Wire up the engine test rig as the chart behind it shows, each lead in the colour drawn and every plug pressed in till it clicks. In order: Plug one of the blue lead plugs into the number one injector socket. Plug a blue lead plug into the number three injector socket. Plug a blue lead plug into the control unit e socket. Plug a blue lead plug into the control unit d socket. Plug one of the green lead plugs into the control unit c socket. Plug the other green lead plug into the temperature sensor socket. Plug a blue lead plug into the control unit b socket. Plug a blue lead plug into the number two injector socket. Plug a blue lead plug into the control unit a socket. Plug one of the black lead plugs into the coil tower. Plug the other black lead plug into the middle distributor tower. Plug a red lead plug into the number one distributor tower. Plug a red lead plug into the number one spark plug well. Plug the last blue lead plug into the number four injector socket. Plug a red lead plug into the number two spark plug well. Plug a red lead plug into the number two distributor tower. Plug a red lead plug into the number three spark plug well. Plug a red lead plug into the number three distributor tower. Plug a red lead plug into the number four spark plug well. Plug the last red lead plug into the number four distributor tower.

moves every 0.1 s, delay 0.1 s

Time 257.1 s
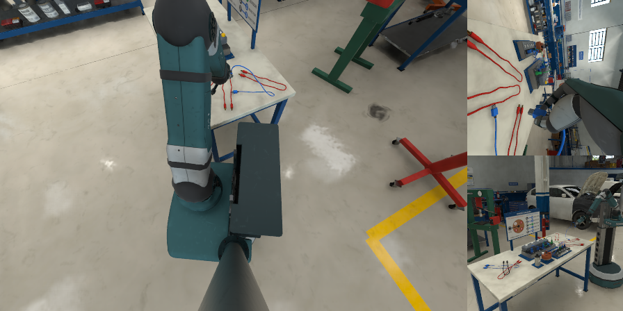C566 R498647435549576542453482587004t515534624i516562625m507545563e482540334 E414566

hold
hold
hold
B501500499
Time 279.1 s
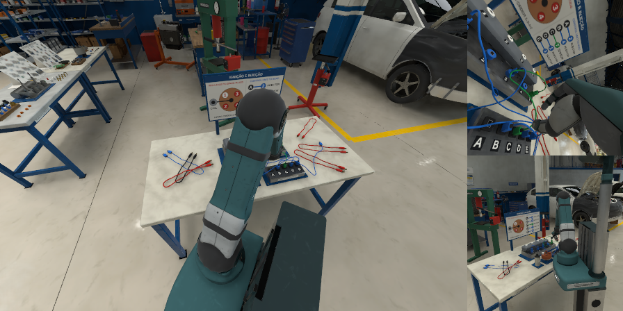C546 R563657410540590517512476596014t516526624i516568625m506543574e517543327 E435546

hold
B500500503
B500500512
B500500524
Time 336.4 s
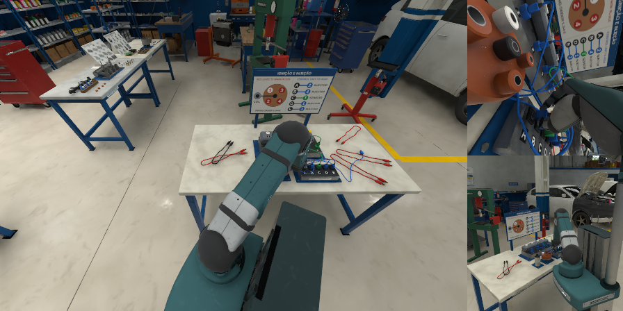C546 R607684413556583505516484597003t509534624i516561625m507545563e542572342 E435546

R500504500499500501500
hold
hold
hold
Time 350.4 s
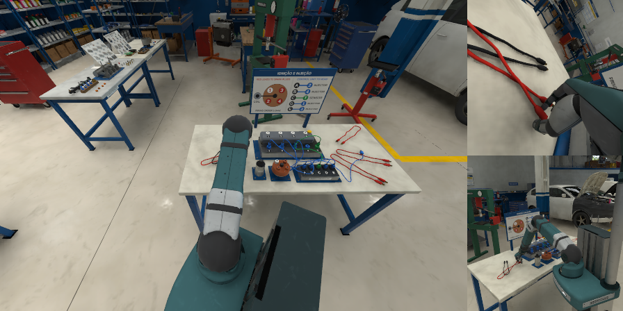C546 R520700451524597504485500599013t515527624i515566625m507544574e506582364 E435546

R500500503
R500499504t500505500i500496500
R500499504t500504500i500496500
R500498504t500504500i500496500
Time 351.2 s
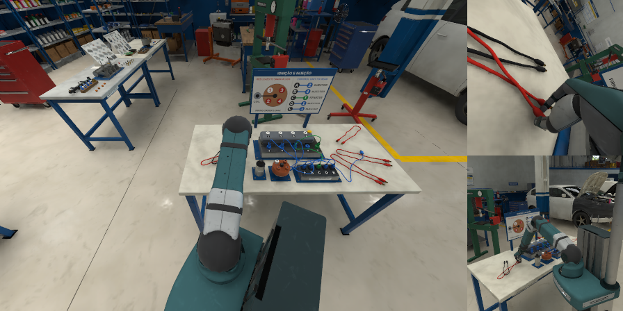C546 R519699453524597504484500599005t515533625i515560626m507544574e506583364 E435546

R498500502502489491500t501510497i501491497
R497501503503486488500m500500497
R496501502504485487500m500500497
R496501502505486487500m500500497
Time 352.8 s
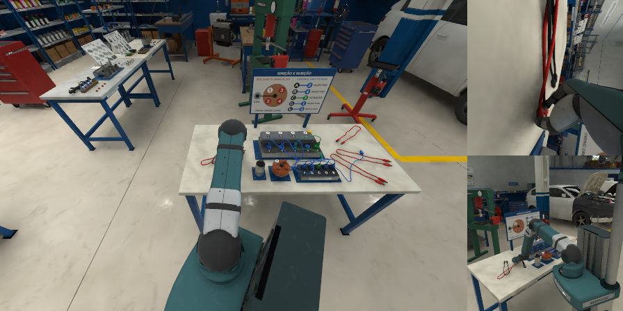C546 R517700457559564549436500577003t514534623i516559625m507544563e502587366 E435546

Rt504515496i502485495
Rt504515495
R500501500
R500500500t504515495
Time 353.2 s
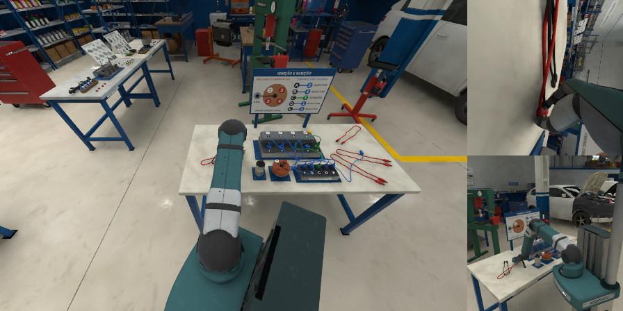C546 R517700457559564549436500577002t514535624i516559625m507545563e502587366 E435546

R499496500i503484494
R499491500
R500484501t503512496i502487495
R500478500t501507498i500492497
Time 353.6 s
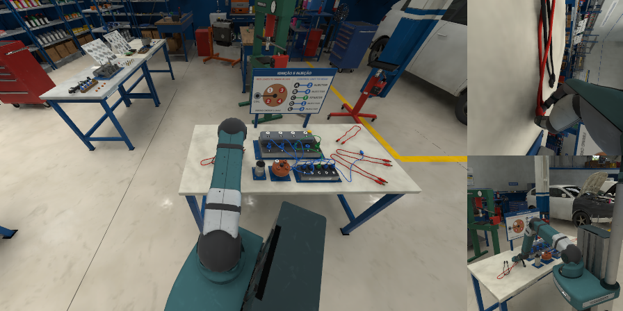C546 R517697456559564549436500577003t516534624i517559625m507545563e502584365 E435546

R500472500t501506499i500494498
R500472500
R500481500
Rt500507498
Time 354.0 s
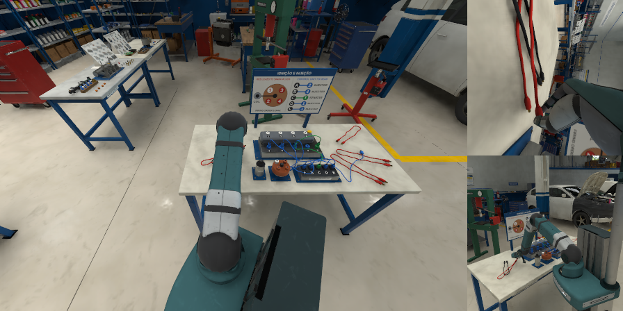C546 R517687456559564549436500577003t516534624i516559625m507545563e502576362 E435546

hold
hold
R487498508498499502500t500510497i501490497
R473497515497498504500t500512496i502488496
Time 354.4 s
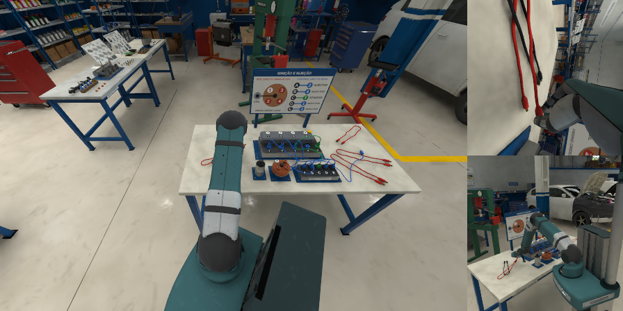C546 R515686457558565549436500577003t516534624i516559625m507545563e501576362 E435546

R466496519496497505500t500513496i502487496
R465496519496497505500t501513496
R465496520496497505500
R463498519496497504500
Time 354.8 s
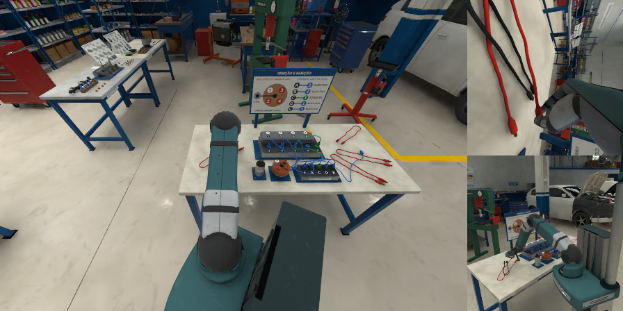C546 R502685465552572547433500574003t516534624i516559625m507545563e495578363 E435546

R463500518497497503500
R462500517498496503500
R462502515498496502500
R462503515499496502500
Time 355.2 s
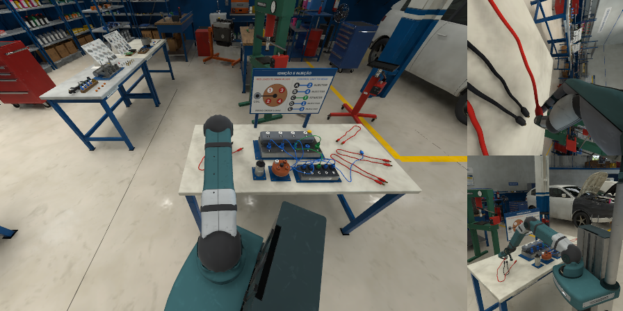C546 R489685472547575546430500572003t516534624i516559625m507545563e490582365 E435546

R461505514499495501500
R462505514500495500500
R464505513500495500500
R466505511500496500500t501514495i503485494
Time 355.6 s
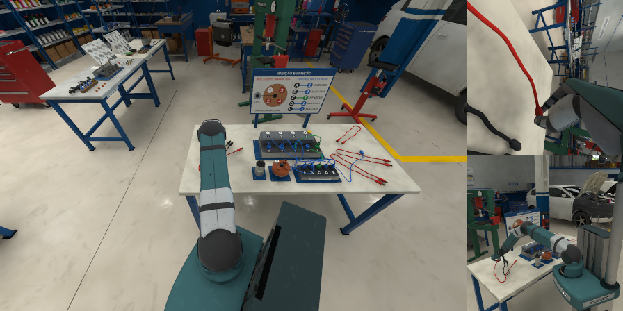C546 R474687478544576548425501567003t516534624i516559625m507545563e484589367 E435546

R472505509501496500500t500513496i502487495
R478503507501497500500
R488502504
hold
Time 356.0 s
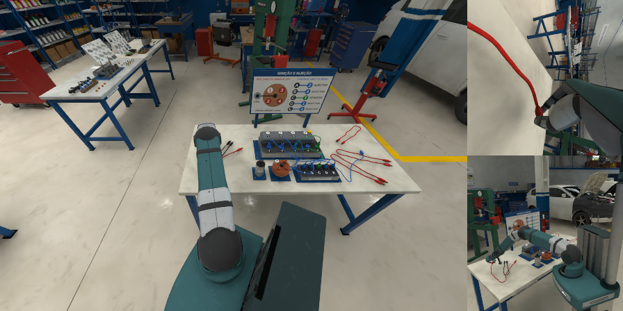C546 R463689482541576550422500563003t515534624i516558625m507545563e479597368 E435546

hold
hold
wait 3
R499506500
R500513500
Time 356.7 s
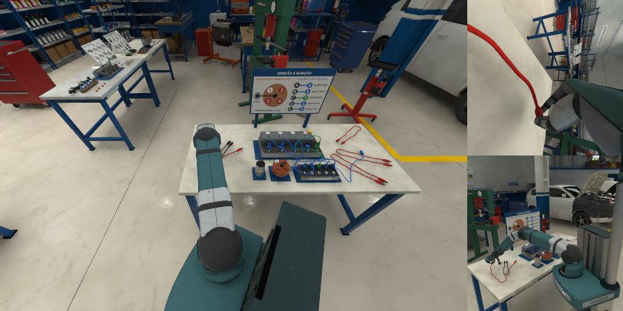C546 R463689482541576550422500563003t515534624i516558625m507545563e479597368 E435546

R500517500
R500517499
R500516499
R500516499
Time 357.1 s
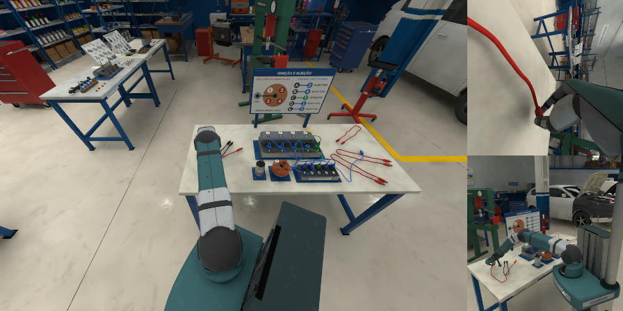C546 R463696482541576550422500563003t515534624i516558625m507545563e479603369 E435546

R500510500
R499504500
hold
hold
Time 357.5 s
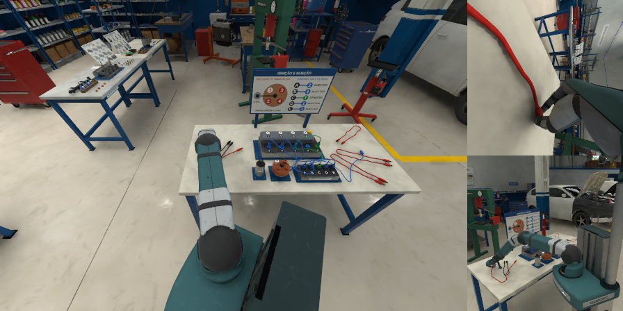C546 R463700482541576550422500563003t515534624i516558625m507545563e479605369 E435546

Rt502510497i502491497
Rt500503499i500497499
Rt500499500i500501500
Rt500497500i500503500
Rt500495500i500505500
Rt500494500i499507500m500498503
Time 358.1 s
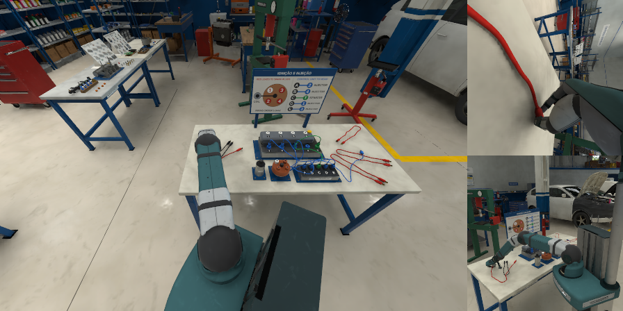C546 R463699482541576550422500563006t515532624i516560625m507545563e479605369 E435546

Ri499505500m500499503
Rt500498500m499499507
Rm499500504
hold
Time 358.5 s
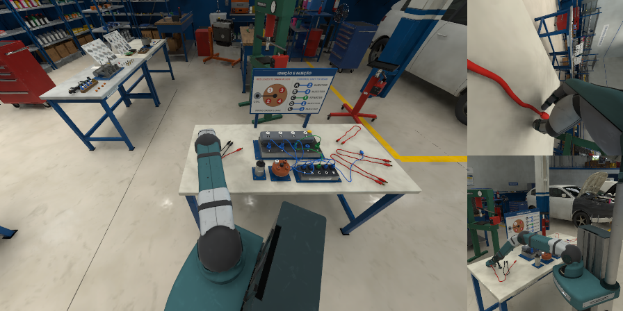C546 R463699482541576550422500563014t515527624i515567625m507544567e479605369 E435546

Rm500500502
hold
R500498500m500500502
R500489500m500500502
R499479499500500500500m500500502
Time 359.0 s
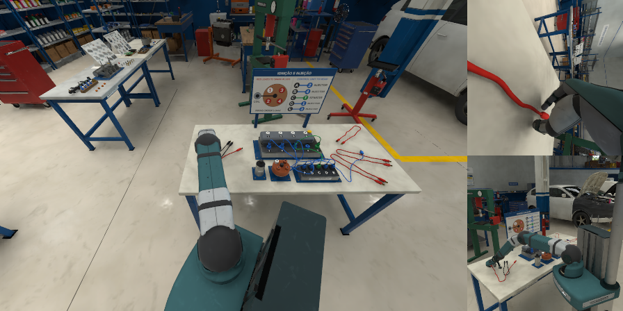C546 R463699482541576550422500563014t515527624i515567625m506543571e479605369 E435546

R497475496m500500502
R495475493500499500500m500500502
R494476491m500500502
R494477491500499500500
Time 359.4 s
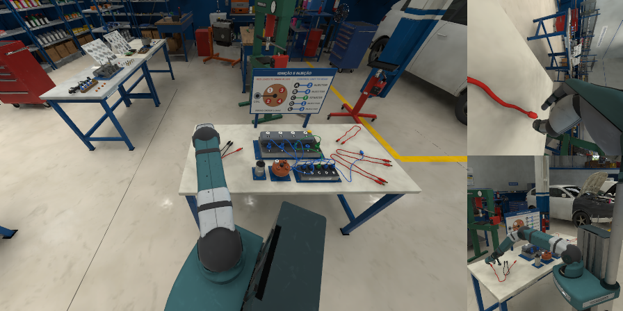C546 R461688479540576551421500562013t515527624i515567625m506543573e478593367 E435546

R496485494
hold
hold
hold
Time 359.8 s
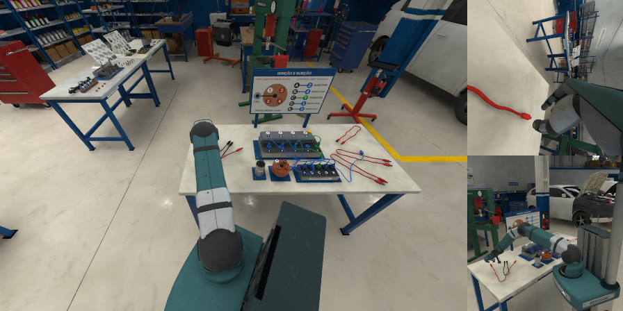C546 R460684478540576551421500561013t515527624i515567625m506543574e478589366 E435546

R501504496501499499500
R501508493502498498500
R501507495
hold
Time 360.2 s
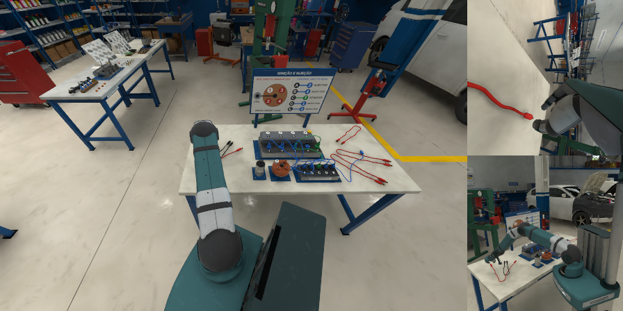C546 R460686476540575553420500560013t515527624i515567625m506543574e478589366 E435546

hold
hold
R500500499 B500500504
B500500514
B500500531
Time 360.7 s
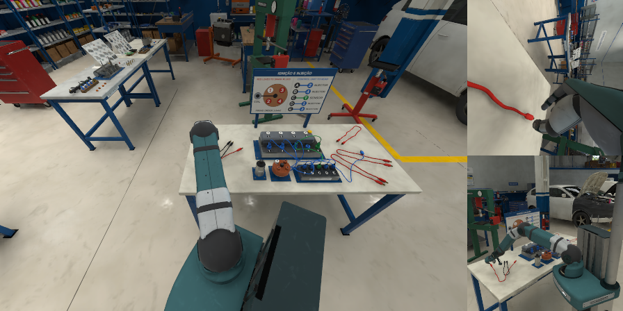C546 R460686476540574553420500560013t515527624i515567625m506543574e478589366 E435546

R498500500 B500500547
B500500560
R499500499 B500500569
B500500574
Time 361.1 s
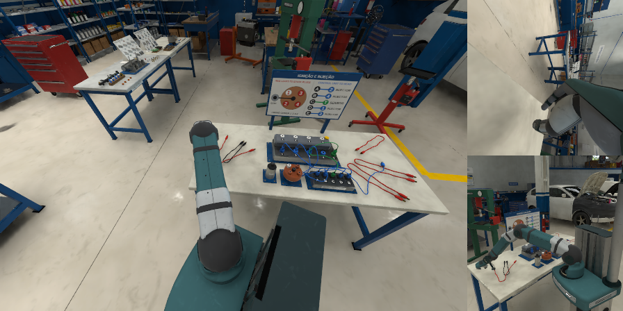C546 R460686476540575553420500560013t515527624i515567625m506543574e477589366 E435546

R499499500 B500500575
B500500571
R500500500 B500500564
B500500552
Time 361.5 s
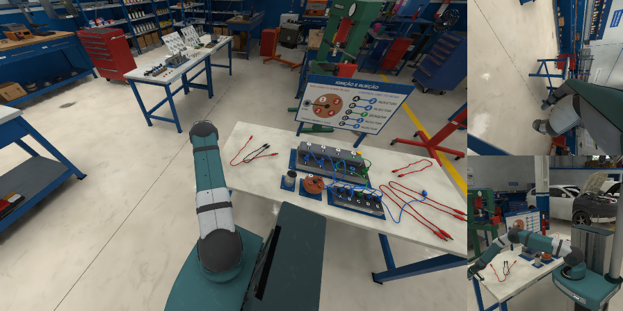C546 R460686476540575553420500560013t515527624i515567625m506543574e479589366 E435546

R501500500 B500500538
B500500521
R501500500 B497500508
R501500500 B488500506
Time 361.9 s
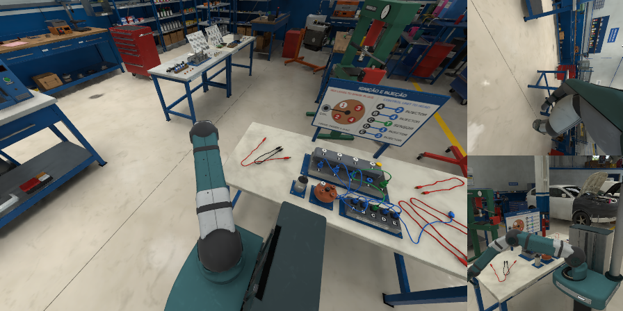C546 R460686476540574553420500560013t515527624i515567625m506543574e478589366 E435546

B474500512
B460499520
B449499526
B441498530
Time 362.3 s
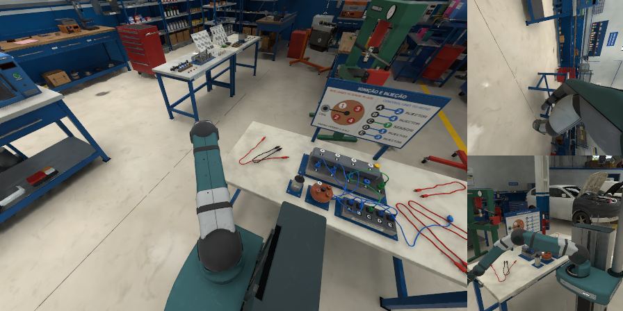C546 R460686476540574553420500560013t515527624i515567625m506543574e476589367 E435546

B435498532
R499499500 B434498533
B435498532
R499500500 B440498531
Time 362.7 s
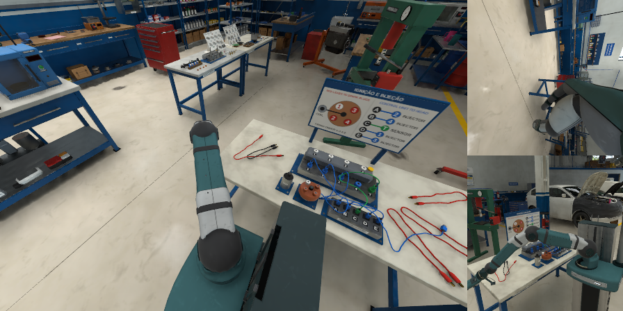C546 R460686476540574553420500560013t515527624i515567625m506543574e477589366 E435546

B448499526
B459499520
R500501501 B473500514
B487500507
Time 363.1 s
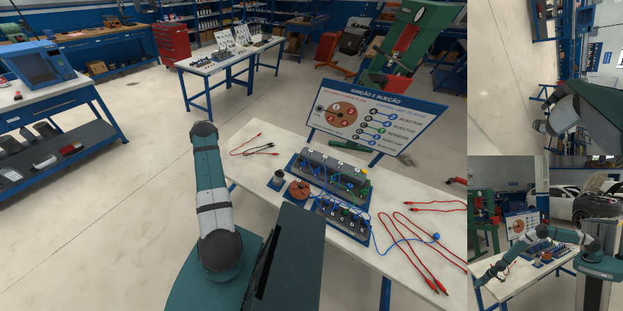C546 R459686476540574553420500560013t515527624i515567625m506543574e476589367 E435546

R500501501
hold
hold
hold
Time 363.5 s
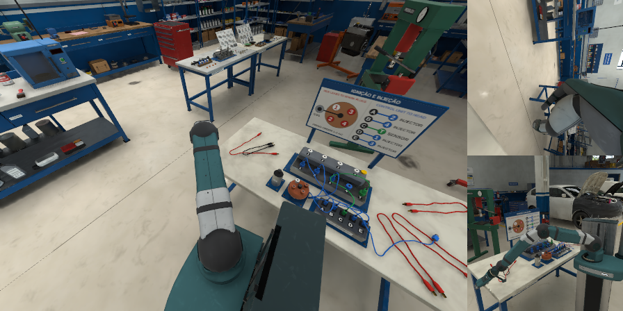C546 R460686476540574553420500560013t515527624i515567625m506543574e478589366 E435546

E495500
E474499
E441498
E408497
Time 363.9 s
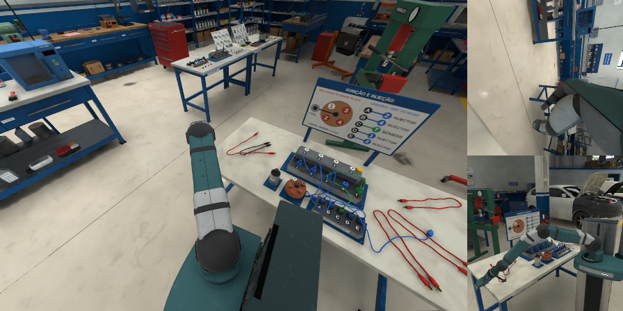C546 R441686472536574556415500553013t515527624i515567625m506543574e467589363 E431546

E386496
E383496
E401497
E434498
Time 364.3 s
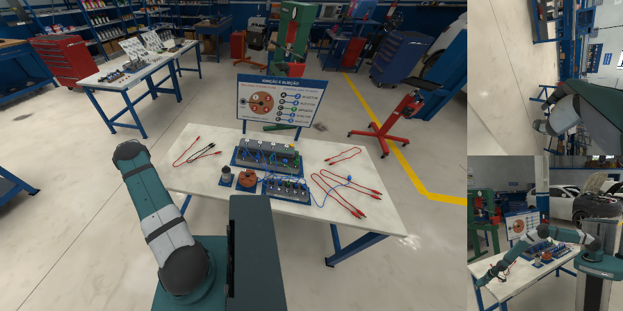C545 R351687427510574566401500515013t515527624i515567625m506543574e418589338 E407545

hold
hold
hold
hold
